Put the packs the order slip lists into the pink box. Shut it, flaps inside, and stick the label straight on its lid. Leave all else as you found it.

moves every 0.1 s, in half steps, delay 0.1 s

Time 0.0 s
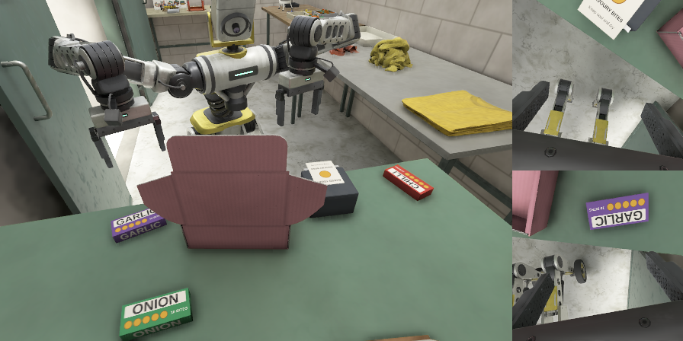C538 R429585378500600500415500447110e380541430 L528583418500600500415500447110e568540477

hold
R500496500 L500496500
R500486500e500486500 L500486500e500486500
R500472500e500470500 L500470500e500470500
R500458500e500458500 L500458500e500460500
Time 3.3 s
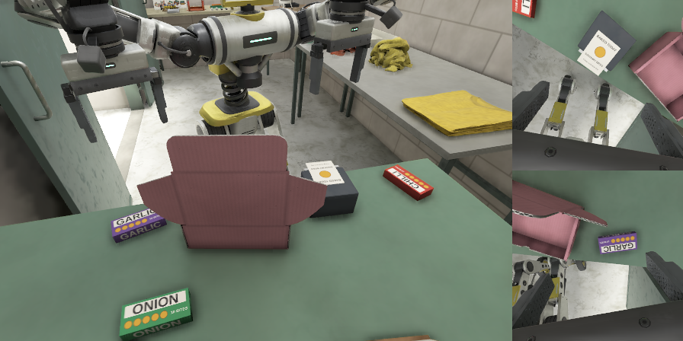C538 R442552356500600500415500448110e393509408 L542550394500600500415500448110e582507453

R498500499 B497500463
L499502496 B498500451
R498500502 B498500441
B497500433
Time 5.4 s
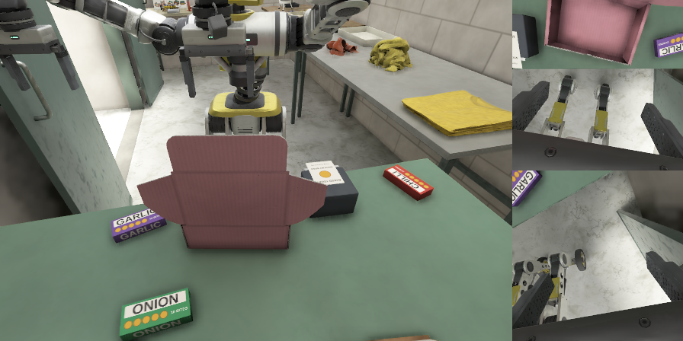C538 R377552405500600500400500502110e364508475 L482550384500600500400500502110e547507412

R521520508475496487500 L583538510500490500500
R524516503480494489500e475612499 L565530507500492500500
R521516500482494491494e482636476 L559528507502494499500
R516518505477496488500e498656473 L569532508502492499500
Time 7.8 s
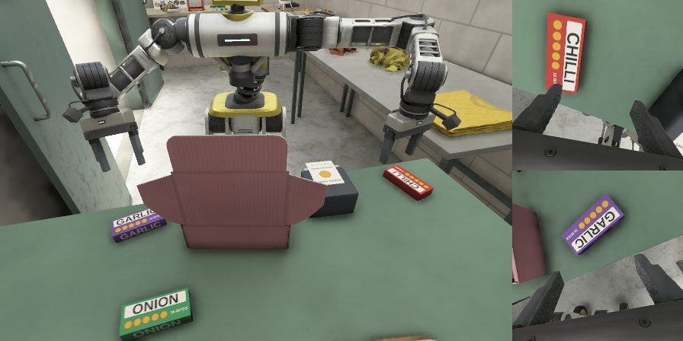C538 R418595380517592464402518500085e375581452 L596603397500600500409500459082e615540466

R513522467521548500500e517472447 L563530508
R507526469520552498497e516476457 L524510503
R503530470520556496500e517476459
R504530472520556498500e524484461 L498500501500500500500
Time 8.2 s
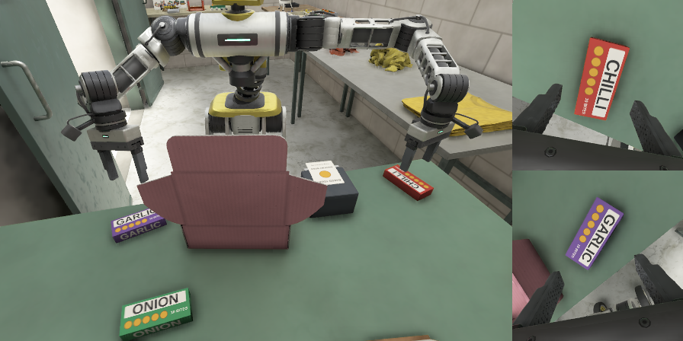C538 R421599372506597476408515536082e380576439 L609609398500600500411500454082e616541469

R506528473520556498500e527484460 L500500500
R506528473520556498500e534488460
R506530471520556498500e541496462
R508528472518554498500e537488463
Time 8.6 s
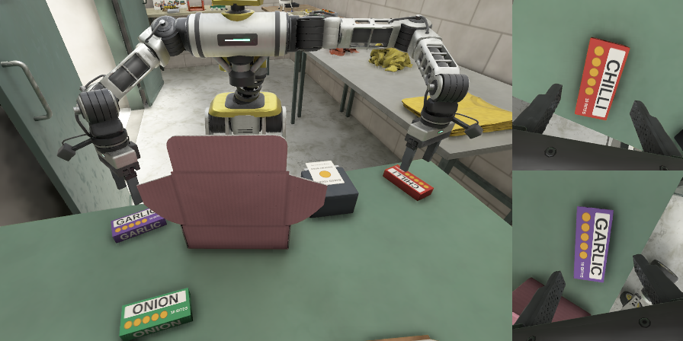C538 R422605366500600490431507572082e386572430 L609609398500600500411500454082e616541469

R505518482513536500500e522486476
R500506494504516501500e506492492
hold
R500500500
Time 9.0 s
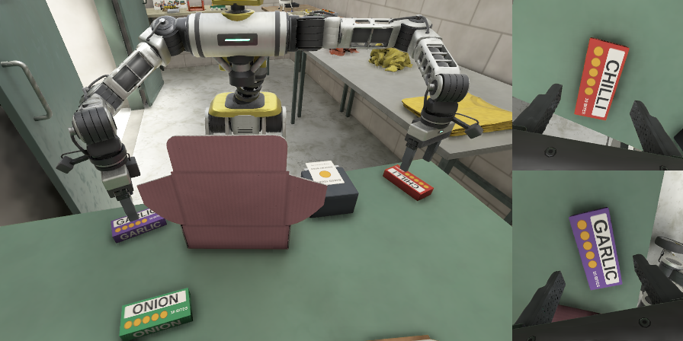C538 R423609362500600500454499589082e392570425 L609609398500600500411500454082e616541469

R502502499 L500502500
R500528500 L497528499
R500560500 L497560499
R500572500 L497572499
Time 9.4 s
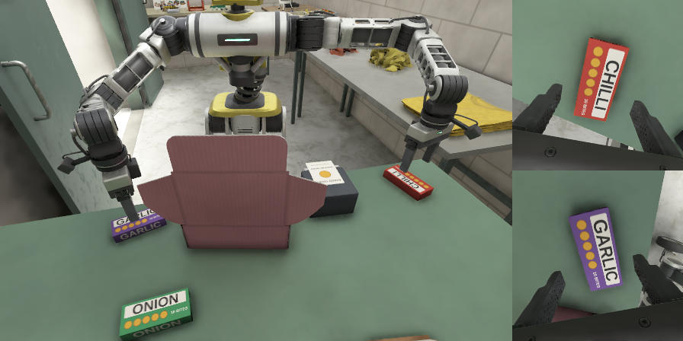C538 R423614362499600500454500589082e392573426 L609613398500600500411500454082e616541467

R500564500499500498477 L500564500500500500477
R498546501 L500546500
R500528500 L500528500
R500514500 L500514500
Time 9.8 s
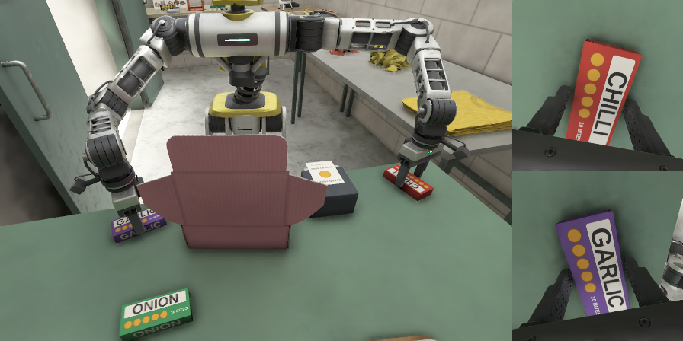C538 R423625362500600500454500589059e393576427 L609625398500600500411500454059e615542464

hold
hold
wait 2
R500500500500500500497 L500498500500500500497
hold
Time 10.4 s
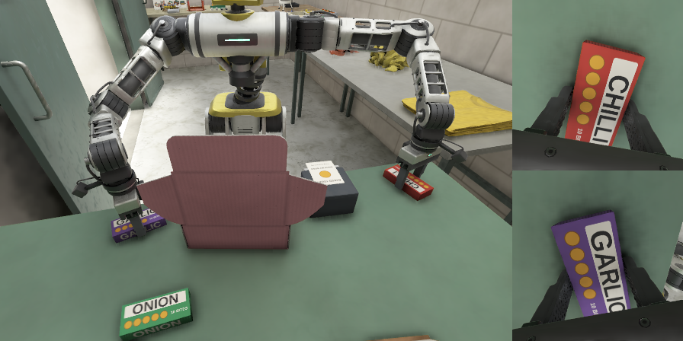C538 R423627362500600500454500589059e393577428 L609627398500600500411500454059e615542464

L500500500500500500497
L500500500500500500497
hold
L500500500500500500497
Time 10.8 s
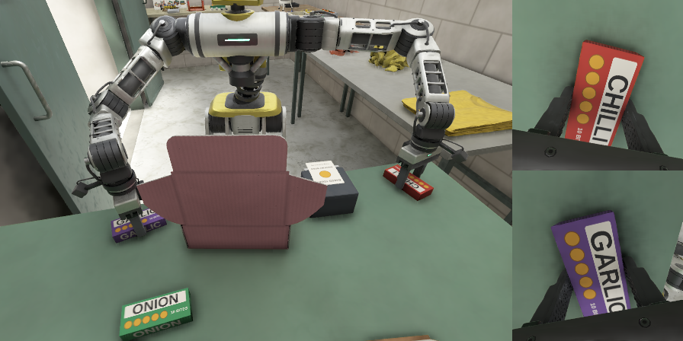C538 R423627362500600500454500589056e393577428 L609627398500600500411500454055e615542464

R500500500500500500497
hold
R500500500500500500497
hold
R503484501500498500500 L496488499
R511448507500492500500 L484454497500502500500
R520420519500484500500 L465428490500506500500
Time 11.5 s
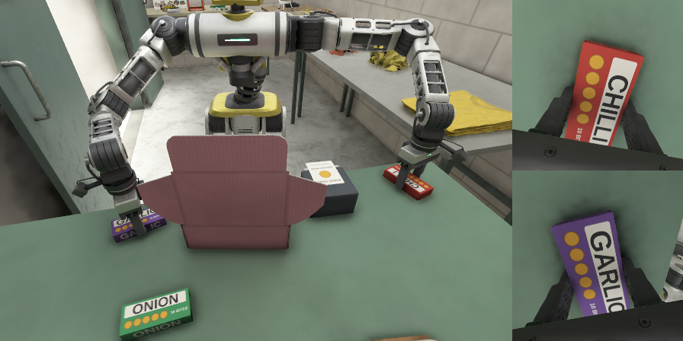C538 R424626363500600500454500589055e393577428 L608626398500600500411500454054e615542464

R536420535500472500500 L438434483500508500500
R552428545500460500500e485466492 L415452476500512500500
R559434549500454500500e481446485 L406460473500512500500
R562440544501454502500e489440478 L404460473500512500500
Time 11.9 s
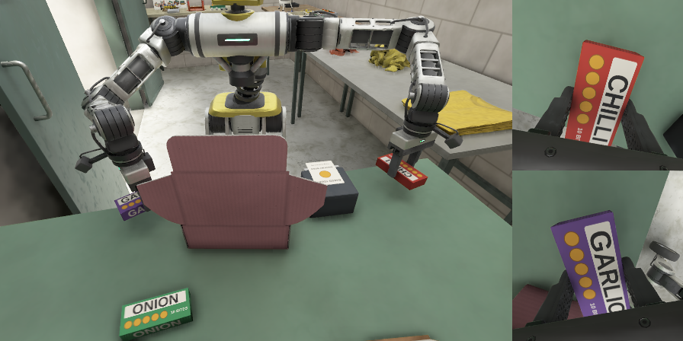C538 R433607370500600499433501575055e389568426 L594612394500600500408500461054e614540460

R569454527502456499500e509446470 L402460474500512500500e482478443
R579470505502454499500e536454460 L404462473501514502500
R586486480502454499500e561472454 L403466471501514502500
R591498463500454500500e580488454 L403474469500512500500
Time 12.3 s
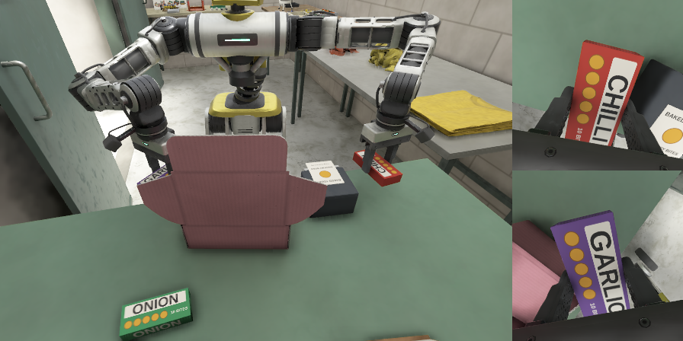C538 R448599374500600500412500548055e396559417 L573603388500600500405500470054e609535447

R594502458500456500500e588488458 L401486466500512500500
R594502458500456500500 L401492464500512500500
R596502458499454498500 L401496464501512502500
R581502462499462498500 L398498462501512502500
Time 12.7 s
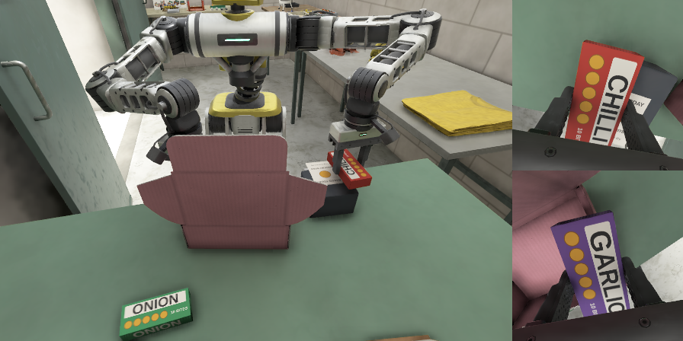C538 R466599367499600500402499520055e411557411 L554600382501600500402501478054e601533434

R542500481498480501500 L398498462498514501500
R509500495498494501500 L399498464498514501500
L400496462498512501500e422496445
L417498467500510500500e430496457
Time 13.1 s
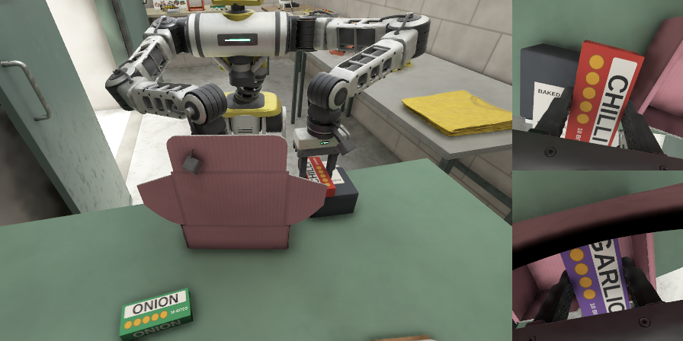C538 R477599362499600500400499502055e422555408 L529600373500600500401500489054e581532416

L455500483e459498477
L489500497
hold
hold
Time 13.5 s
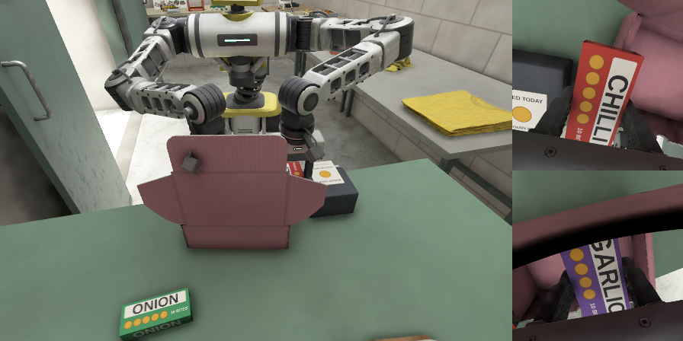C538 R477599362500600500400500502055e422555408 L520600369500600500400501492054e576532413

hold
R500542500
R502584499
R500602500
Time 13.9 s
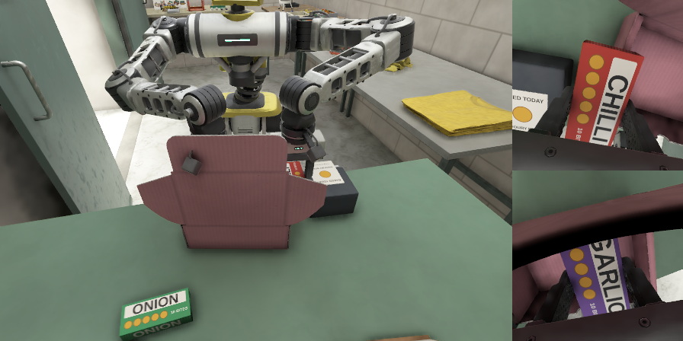C538 R477603362500600500400500502055e422556408 L521600369500600500400500492054e576532413

R500592500
R500574500e507528508
R500550500e506516505
R500526500e501508504
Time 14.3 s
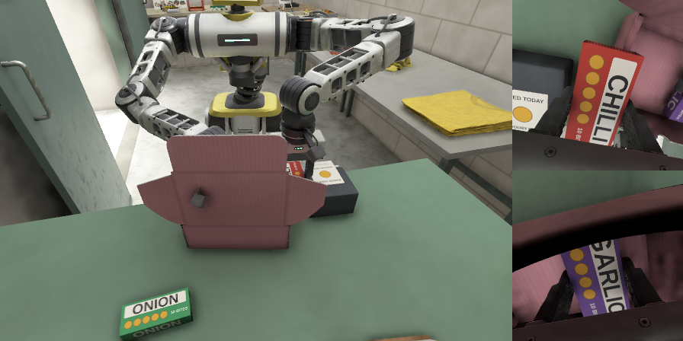C538 R477623362500600500400500502055e424565411 L521600369500600500400500492054e576532413

R500508500499500498513
hold
hold
hold
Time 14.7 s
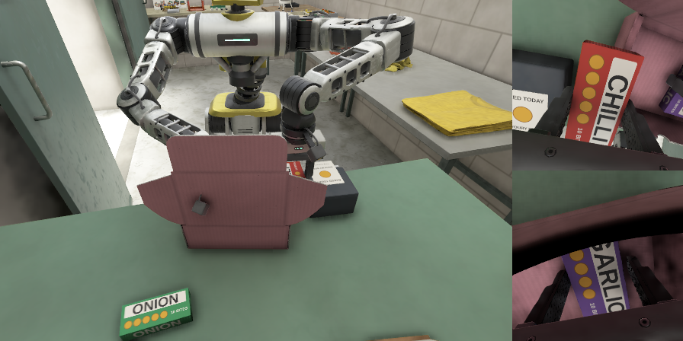C538 R477626362500600500400500502068e424566411 L521600369500600500400500492054e576532413

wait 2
R500454500
R500410500
R494396502500496500500
R487408504499488498497
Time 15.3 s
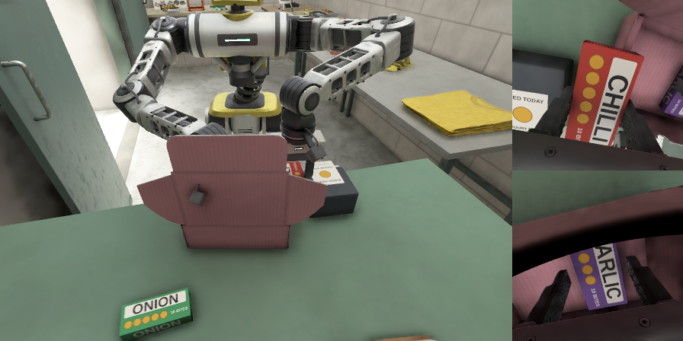C538 R477616362500600500400500502068e423563410 L521600369500600500400500492054e576532413

R473424506496474493500
R458440513494460487500 L493498498500502500500
R445452519493450483497e414486520 L457498484500506500500
R439460519490444482500 L417498469500510500500
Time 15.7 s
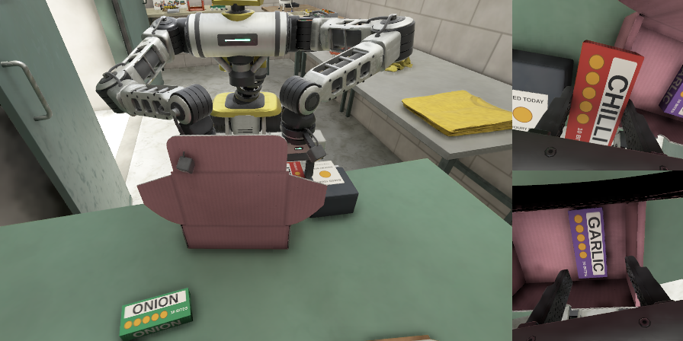C538 R470598364507600497403507479061e408556411 L519600369500600500400500493054e573532411

R435462520490442482497 L398498462500512500500
R436464522490440482500 L406498466500512500500
R438462521490440482497 L443500480
R438462517490442482500 L479498494498502501500
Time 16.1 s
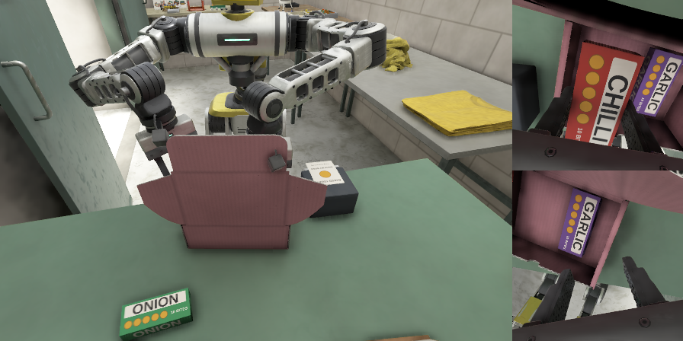C538 R457591368521598495419515443059e394556418 L501600362500600501400500501054e557534406

R440460508486442483497 L499500498
R439460498483442484500
R435460487480444483497
R437460480478444482500
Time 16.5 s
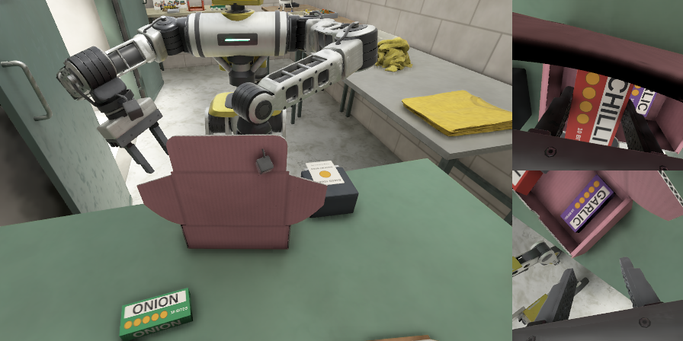C538 R444582370535594497453515413053e383554425 L499600361500600500400500502054e555534405

R440460475475444480497
R442462476476448482500
R464476486484468490497
hold
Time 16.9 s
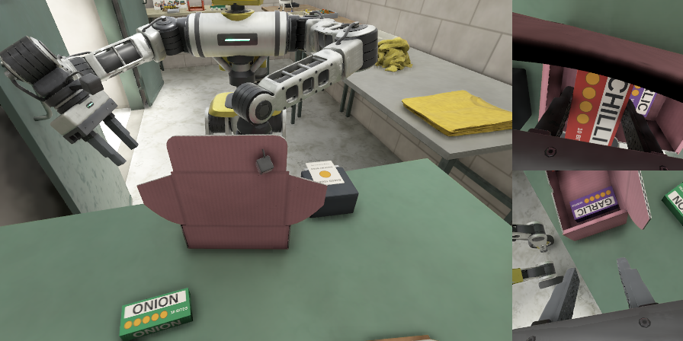C538 R430573365549587499493503400047e380553428 L499600361500600500400500502054e555534405

R502500499498498501497
hold
R500500500500500500497
hold
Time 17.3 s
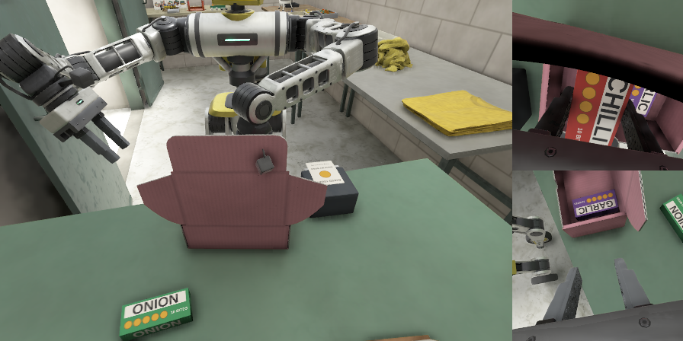C538 R429572364550587499498500400041e380552428 L499600361500600500400500502054e555534405

R500500500500500500497 L500514500
L500552500
L500588500
L500600500
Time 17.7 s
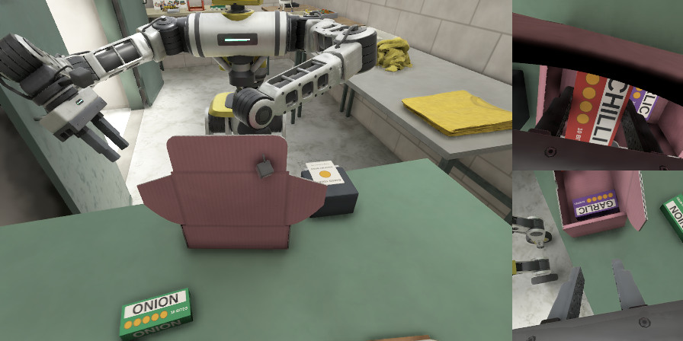C538 R429572365550587499498500400035e380552428 L499605361500600500400500502054e554537405

L500588500
L500566500
L500542500
L500520500
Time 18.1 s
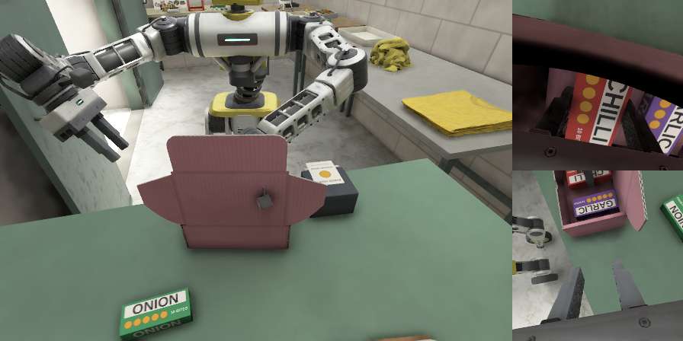C538 R429572364550587499498500400035e380552428 L499625361500600500400500502054e551548405

L500504500500500500513
hold
hold
hold
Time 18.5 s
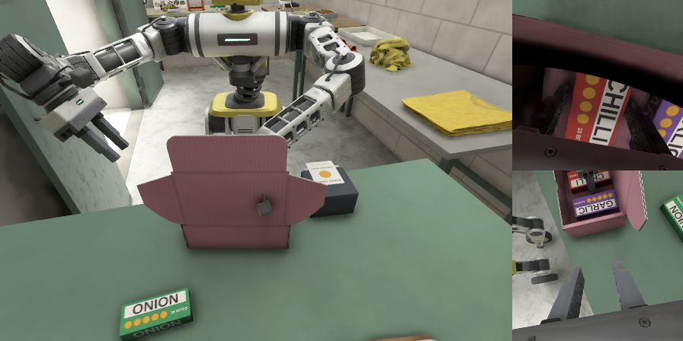C538 R429572364550587499498500400035e380552428 L499626361500600500400500502067e551548405

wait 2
R516508464499500496500 L502458499
R533514425498500494500 L502414499
R543518409498498494500 L504398501501498502500
R539516417498498494500 L508404506501492502496e522446504
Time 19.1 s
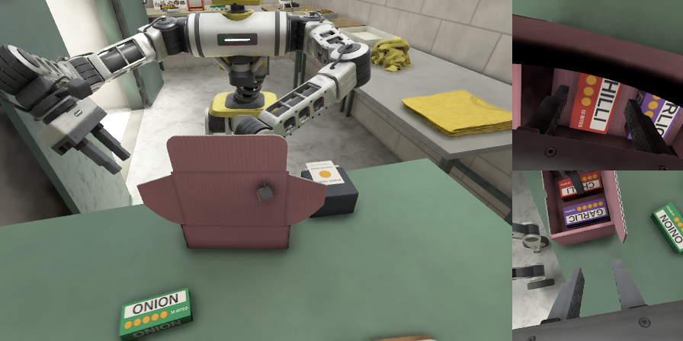C538 R435575352553585499499499400035e390551419 L499611361500600500400500501067e554541405

R524510449 L521410512502478506500e539444511
R507504481 L536418520502462508496e556450518
L548424527505450511500e571462526
L555424529506444513495
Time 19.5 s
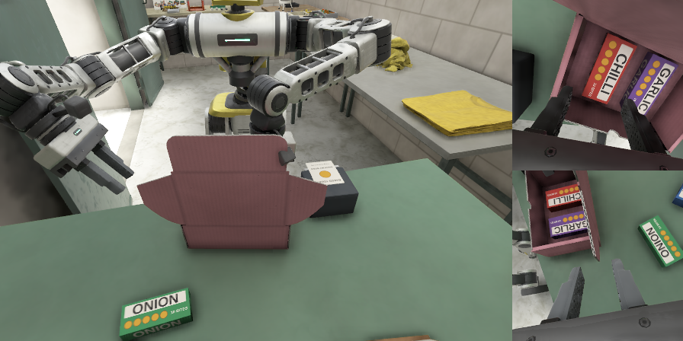C538 R437576345554584499499499400035e397549415 L505595365495600500402496481059e562532407

L558428524506440513500
L559434515508440512495
R500500500 L558442490510440512500
L561450467510440514495
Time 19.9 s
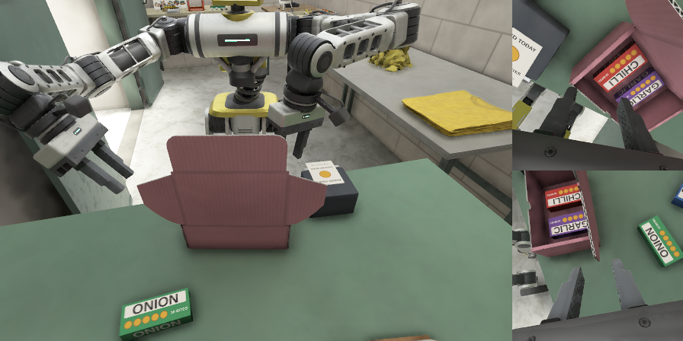C538 R437576345554584499499499400035e397549415 L517580368485599501421489440049e578525415

L561458448512442513500
L560462437514442512495
L555470433514442512500
L548482433514442512495
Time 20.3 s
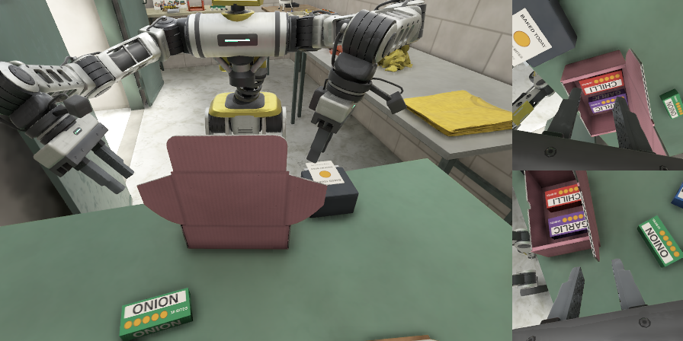C538 R437576345554584499499499400035e397549415 L530571357475597502456490411039e582524418

L532514436514442512500
L513542441514446512500
L503538463511466507500
hold
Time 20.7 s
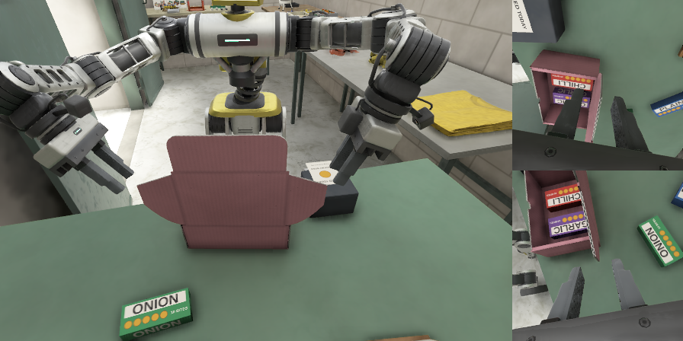C538 R437576345554584499499499400035e397549415 L536575344466594501495499400034e576528413

hold
hold
R519528500e499510503 L489532499
R534554500500500500490 L477560499500500500490
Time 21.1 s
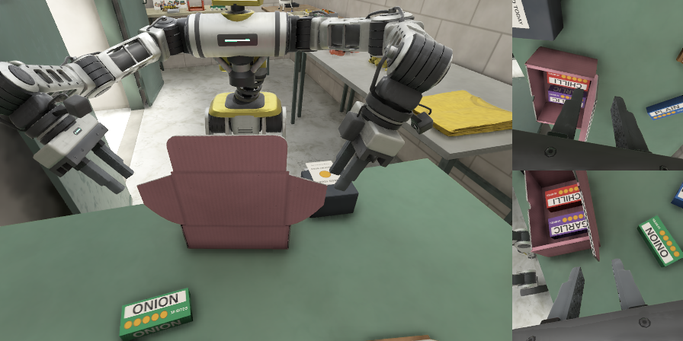C538 R438576345554584498499499400035e397549415 L536576343465594500497499400034e574529413

R533554498 L479560500
R525536499500500500488 L485540500500500500488
R513520500 L492520500
R504508501500502500488 L496510501500500500488
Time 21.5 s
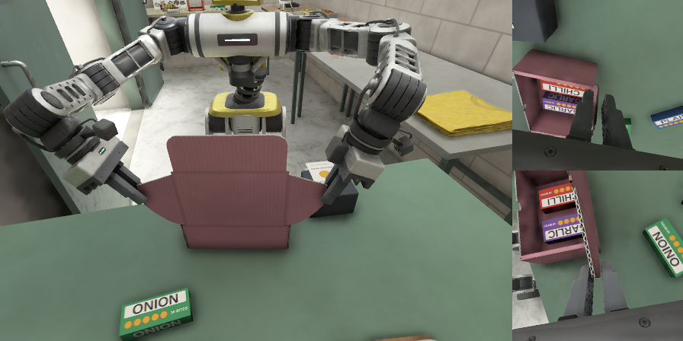C538 R444586345554584499499499400012e399554415 L532587343466594500497500400012e574534412

R501502504500508500500 L499504504500494500500
R500502508500516500500 L499502511500484500500
R503502516500530500500 L498502520500468500500e538482522
R504502526499544498500 L496504528500456500500
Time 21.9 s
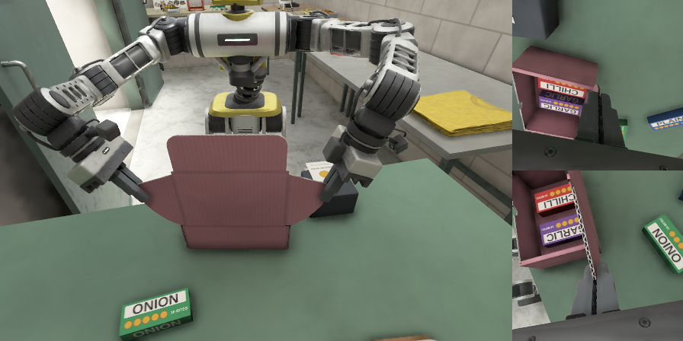C538 R445587346554584494490499400002e396556417 L532587345466594497506499400002e576534413

R507502529499550498500 L493504531498450501500
R511502528499552498500 L489504533500448500500
R515502527499552498500 L486504529501448502500
R517502528499552498500 L484504530501448502500
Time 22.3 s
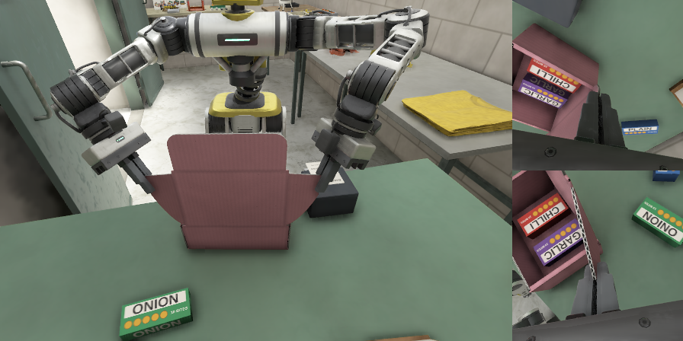C538 R446587352548583473454497411002e385561426 L530587352469593483542498409002e586529420

R518502526497550499500 L481504527498450501500
R522504523497550499500 L479504525498450501500
R524504522497550499500e500502500 L478504524499448503500
R525506521497550497500 L475506522497448503500
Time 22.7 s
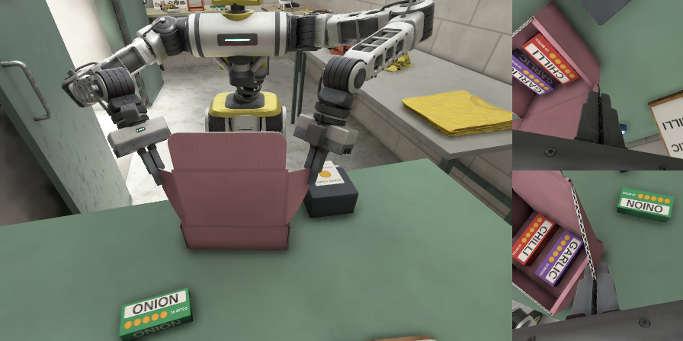C538 R451587359533581452421496439002e380562431 L525588358477592468577497436002e590524424

R526506517497550497500 L473506521497450503500
R528506515497550497500 L472506517497450503500e472476485
R529506512496550495500 L471506515497450503500e464476480
R531506511494550495500 L470506511495448506500e461484476
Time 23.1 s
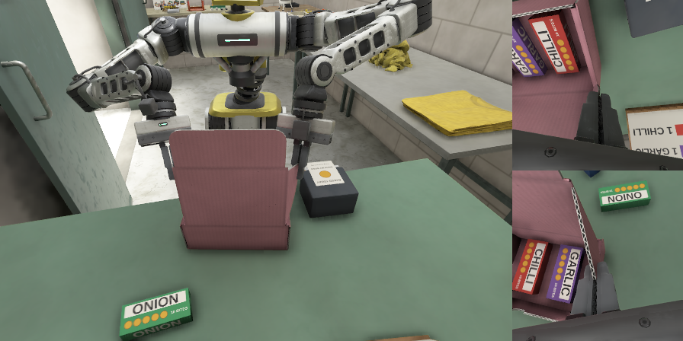C538 R456588362514578439403497474002e386566426 L519589362489590458595497469002e585520421

R532506509494550495500 L469508509495448506500e456490474
R530508508492546494500 L471508507494452506500e454494474
R522516510484534495500 L478516511483466505500
R513524515472520496500 L488524516474480504500
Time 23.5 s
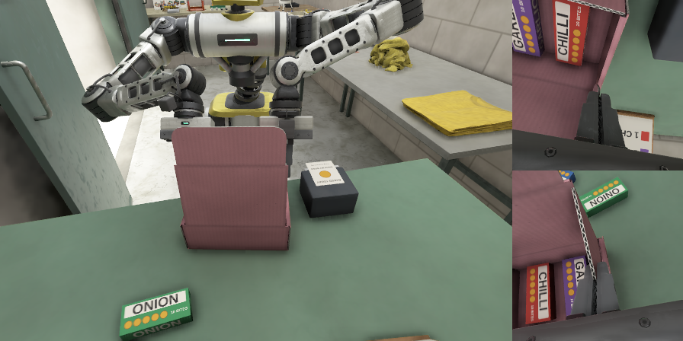C538 R461589364497574433400500505002e396569421 L514590364500587451600501500002e578518417

R505528517466508500500 L495530518467490502500
R501530516466502500500 L499532517466496500500
R498530515467498502500 L502532514466502500500
R498530513468494504500 L504532511468504497500e491534486
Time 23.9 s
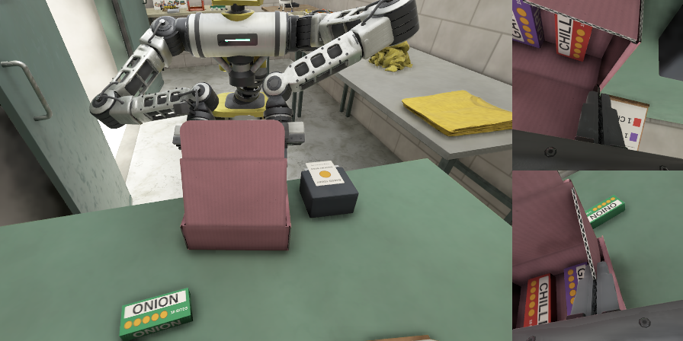C538 R462595368493554416401504510002e396576425 L513596368501571430600504506002e576523415

R493526511473488508500 L509528508473510494500
R490522509478484511500e467498523 L510522505480516489500
R493514504488488508500 L509514503489512491500
hold
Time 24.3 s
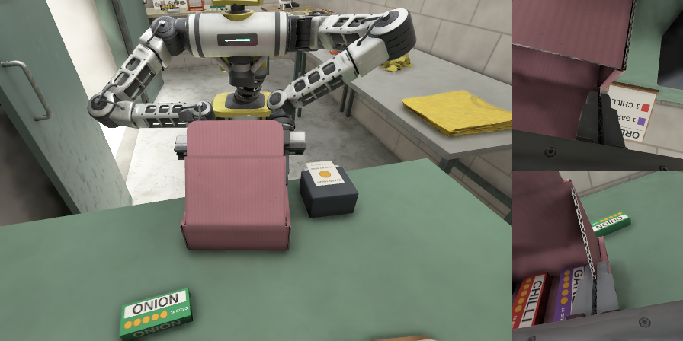C538 R461600370499536407400499501002e391579431 L515601370497555417600499496002e576529413

hold
hold
R500502500502500499516
hold
hold
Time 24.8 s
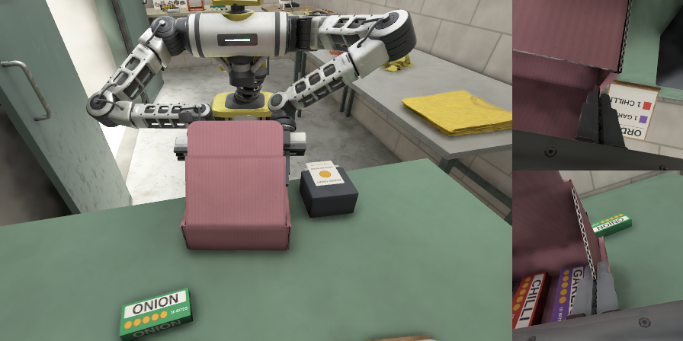C538 R461600370499535406400499500007e390579431 L515601370497555416600499496002e576530413

hold
R496500514
R492500542
R477492547501498502500
